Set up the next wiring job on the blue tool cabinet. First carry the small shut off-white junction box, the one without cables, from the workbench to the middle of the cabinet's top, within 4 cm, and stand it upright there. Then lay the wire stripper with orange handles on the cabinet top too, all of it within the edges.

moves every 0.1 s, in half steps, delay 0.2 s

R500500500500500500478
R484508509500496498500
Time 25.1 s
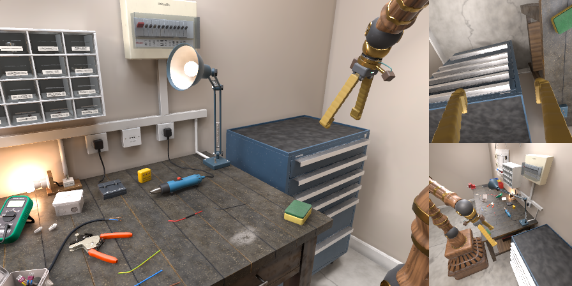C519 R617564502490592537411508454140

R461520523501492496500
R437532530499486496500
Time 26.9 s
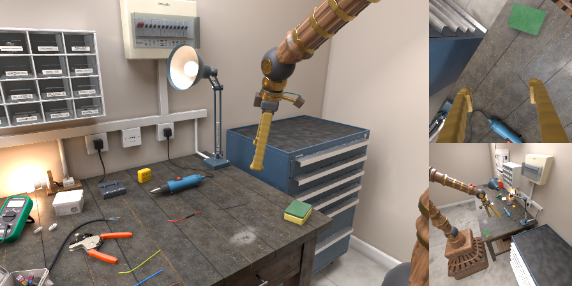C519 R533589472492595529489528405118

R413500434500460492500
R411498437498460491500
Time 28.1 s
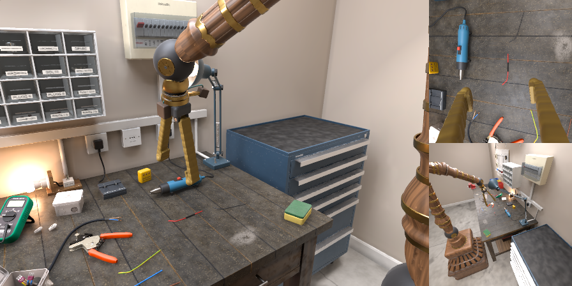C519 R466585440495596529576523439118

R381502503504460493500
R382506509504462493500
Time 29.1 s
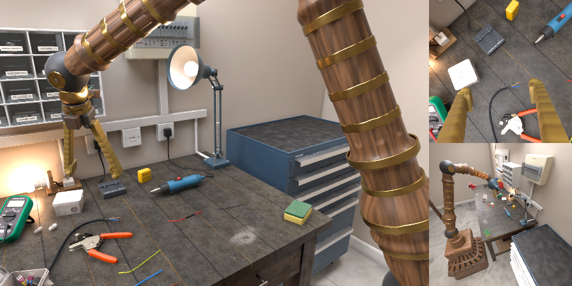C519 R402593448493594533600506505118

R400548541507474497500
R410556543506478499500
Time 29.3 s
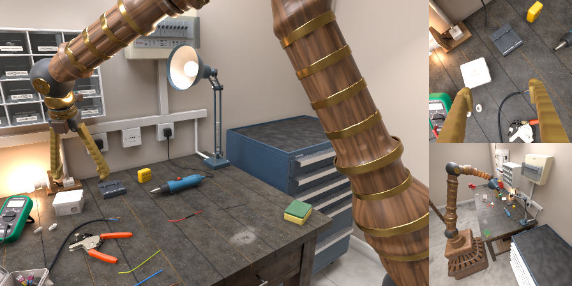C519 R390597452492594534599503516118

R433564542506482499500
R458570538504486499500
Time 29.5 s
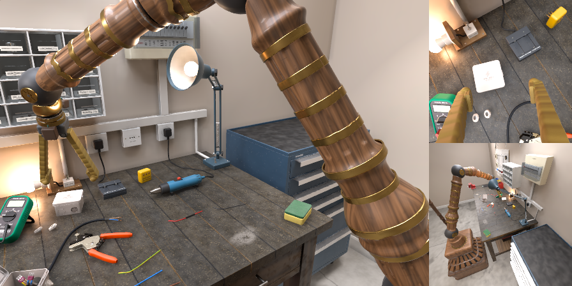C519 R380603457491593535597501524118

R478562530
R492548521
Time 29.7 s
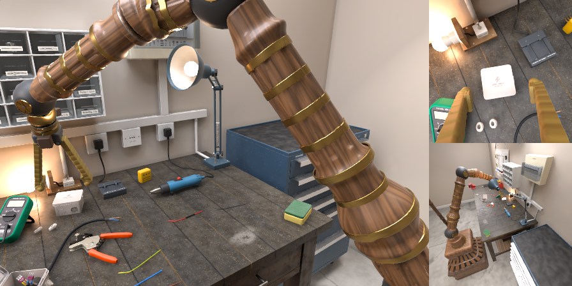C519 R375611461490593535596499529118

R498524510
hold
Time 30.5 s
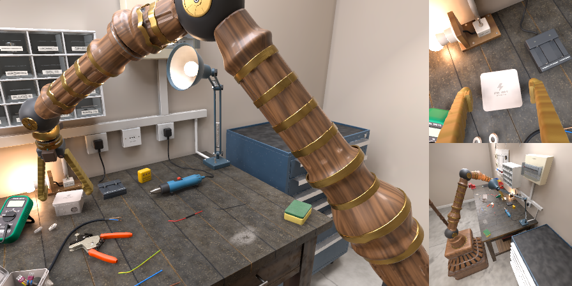C519 R373621465489593536595500530118

R497530514
R498524510
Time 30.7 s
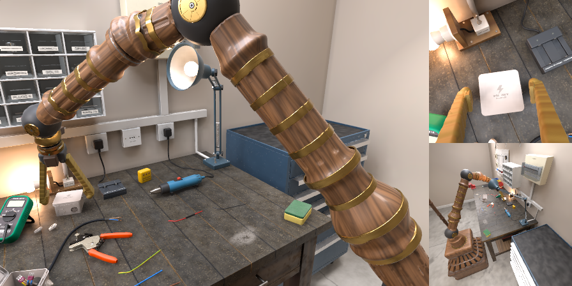C519 R373625467489593536595500530118

R499514506
hold
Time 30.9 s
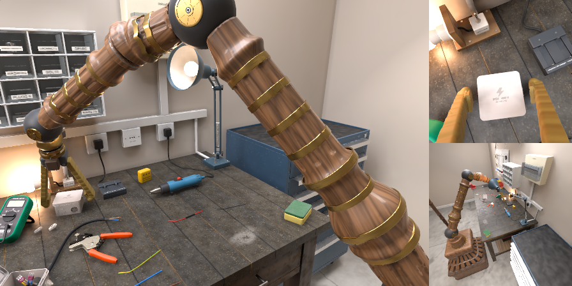C519 R372628468489593536595500530118

hold
R500498498500500500472
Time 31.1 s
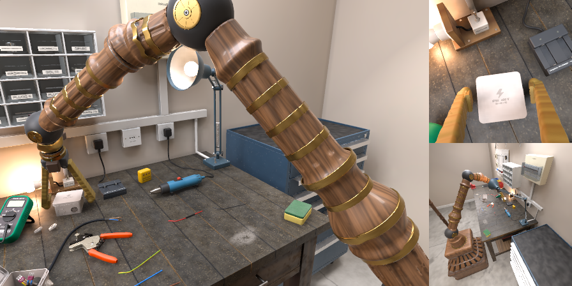C519 R372629468489593536595500530118

hold
hold
hold
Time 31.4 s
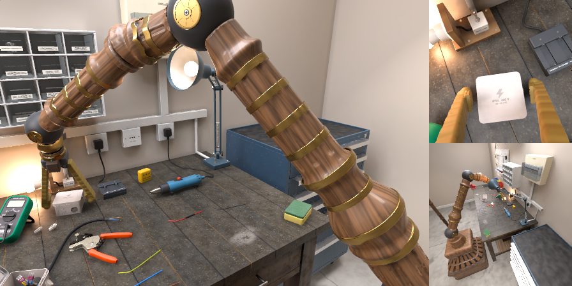C519 R372629468489593536595500530118

hold
hold
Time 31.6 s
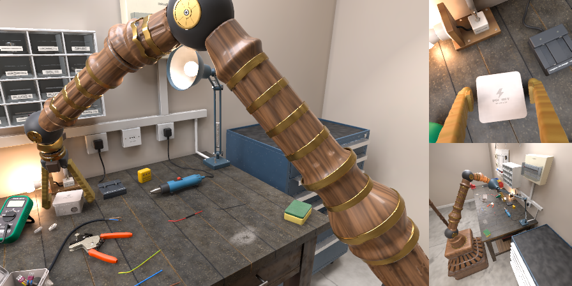C519 R372629468489593536595500530108

hold
hold
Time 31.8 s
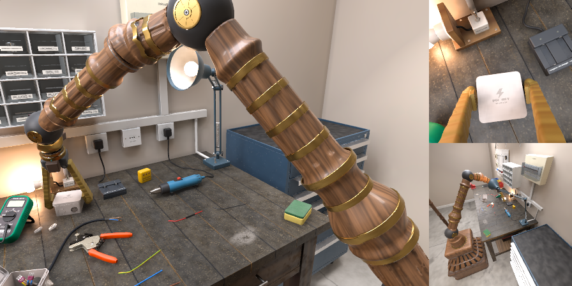C519 R372629468489593536595500530095

R502500500500500500494
hold
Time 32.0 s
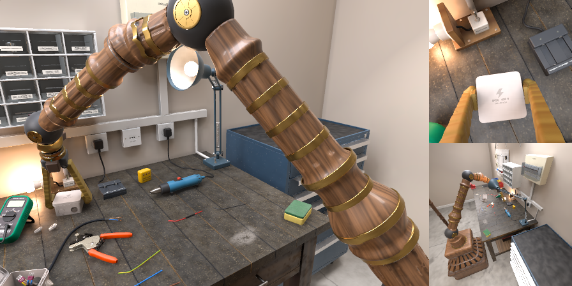C519 R372629468489593536595500530094

hold
hold
hold
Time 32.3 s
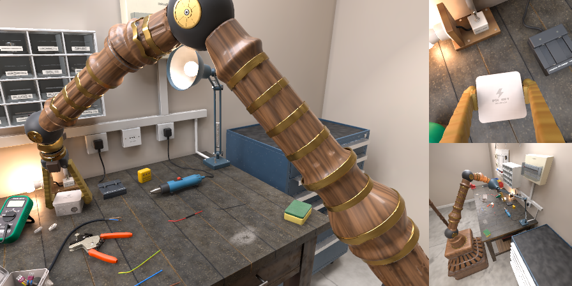C519 R372629468489593536595500530094

hold
R500486500
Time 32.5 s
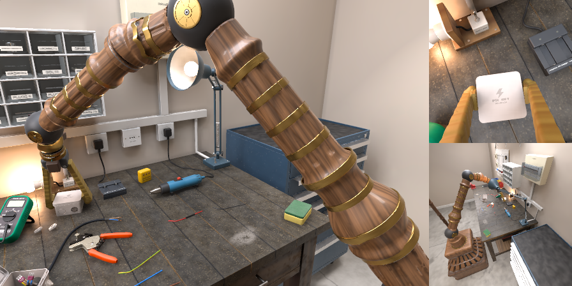C519 R372629468489593536595500530094

R500470500
R500452500
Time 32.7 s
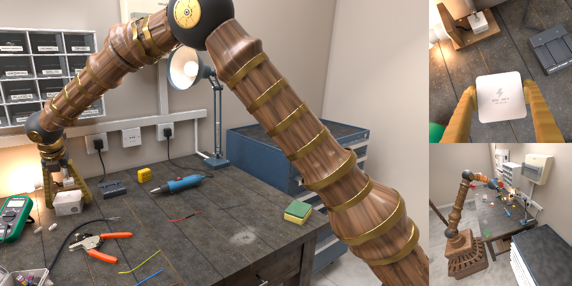C519 R372628468489593536595500530094

R500442502
R498446500
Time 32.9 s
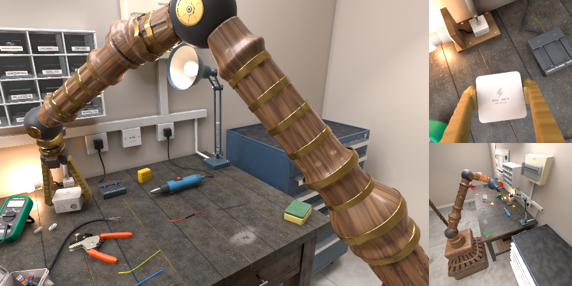C519 R373623468489593536595500530094

R500458500
R500476500
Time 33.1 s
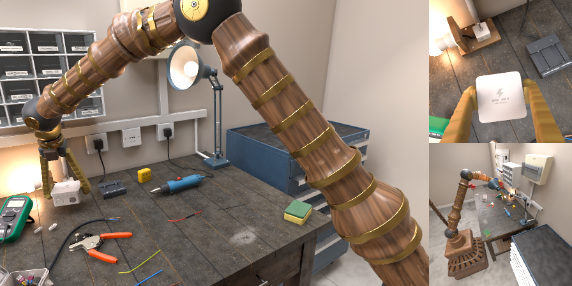C519 R372617468489593536595500530094

hold
hold
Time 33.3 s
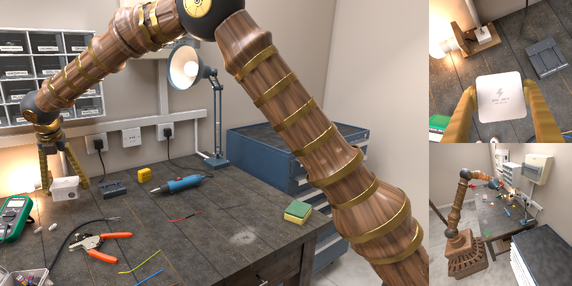C519 R372614468489593536595500530094

R511472496
R528442491
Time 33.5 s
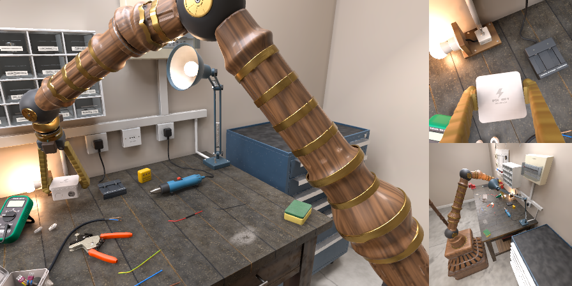C519 R372614468489593536595500530094

R553428482
R577430473
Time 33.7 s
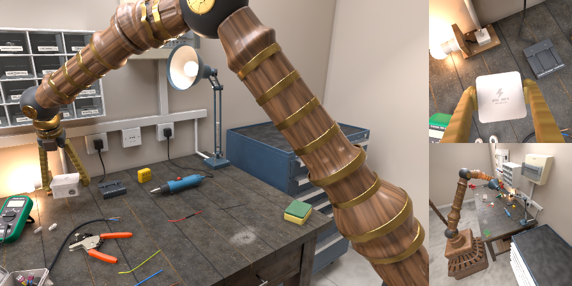C519 R375608467489593536595500530094

R594432468500502500500
R605438466
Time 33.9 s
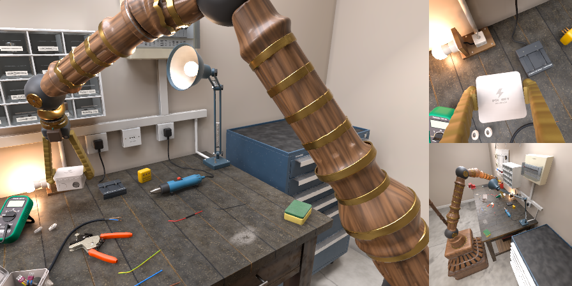C519 R383600464488592536595501530094

R609444465
R611450463497502495500
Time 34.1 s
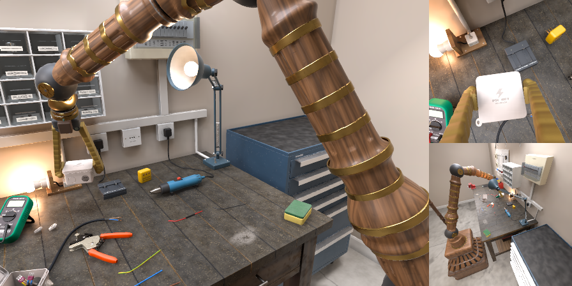C519 R395593460487592537595501530094

R614454462
R616456462
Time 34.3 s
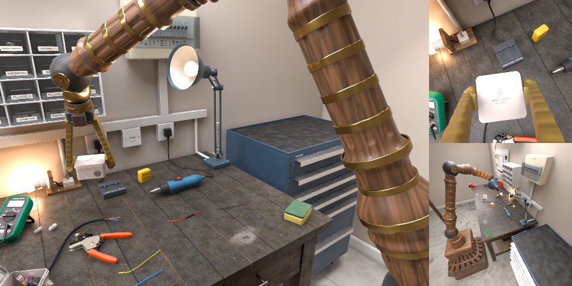C519 R407587456488592536596501530094

R615458464496502497500
R615462464496504497500
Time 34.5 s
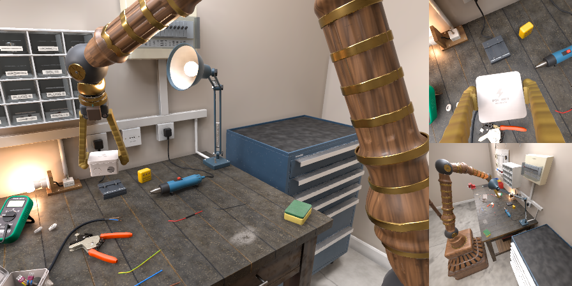C519 R420583452488592536596501529094

R617464464497504495500
R619466467497504495500
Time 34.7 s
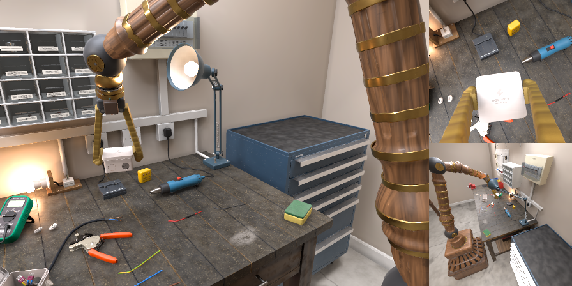C519 R433578448488593535596501528094

R618468469495504497500
R620472471496504497500
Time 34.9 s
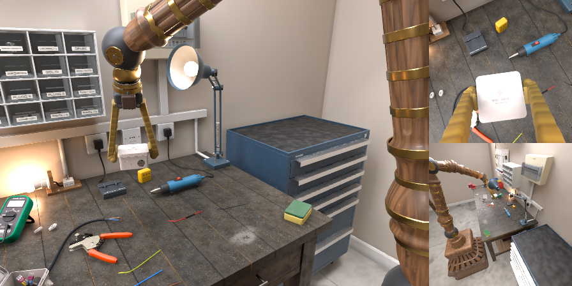C519 R446575445489593535596501527094

R623476476497506495500
R624478484497508495500
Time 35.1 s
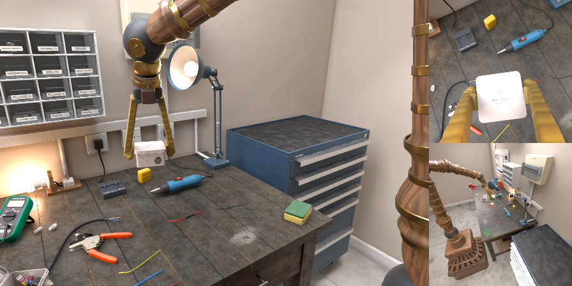C519 R460572441489593534596501526094

R625484499498512498500
R624488515498516498500
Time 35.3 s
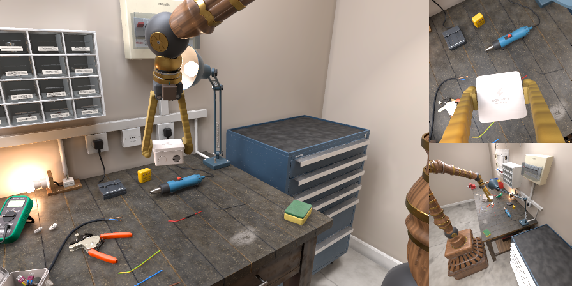C519 R473569439491594533597501524094

R620494534499520496500
R616500552499522496500
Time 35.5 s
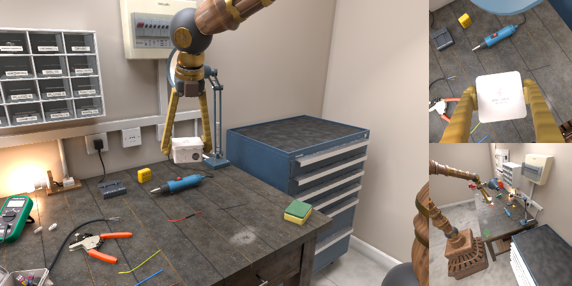C519 R487568441492594533598502519094

R609502567501524496500
R603504578501526496500
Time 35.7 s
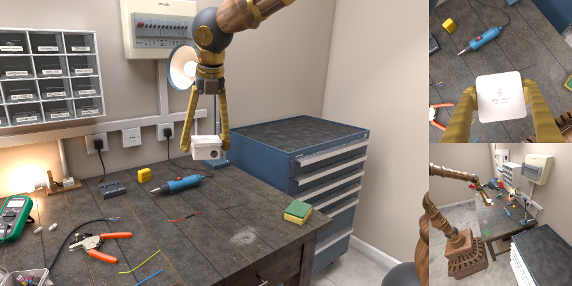C519 R500568446495595532599502511094

R595506586501526496500
R589508593503524495500
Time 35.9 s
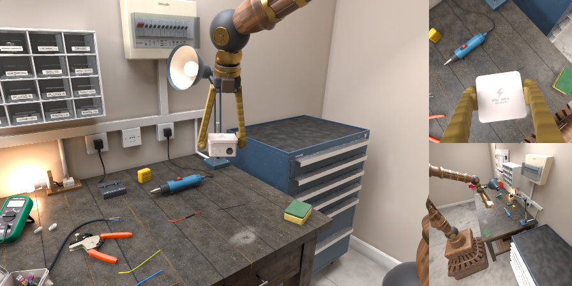C519 R512569454498595532600502502094

R584508599503524495500
R580508602503524496500
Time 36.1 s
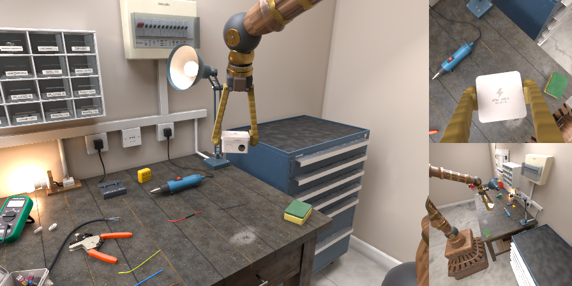C519 R522570464501595531600501493094

R577510605505522497500
R574510607505522495500
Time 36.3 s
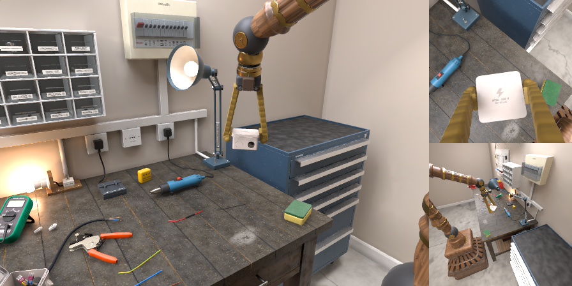C519 R530571475504595531599501484094

R572508608505520497500
R572508610503518496500
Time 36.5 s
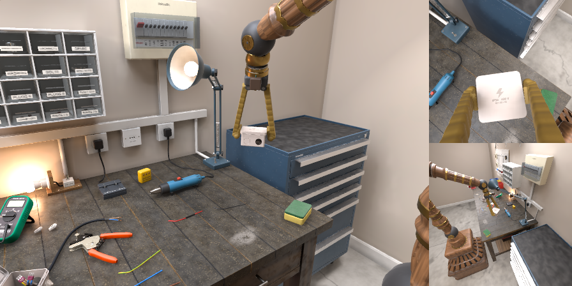C519 R539572486507595531597501476094

R569510612505518497500
R567510611505518495500
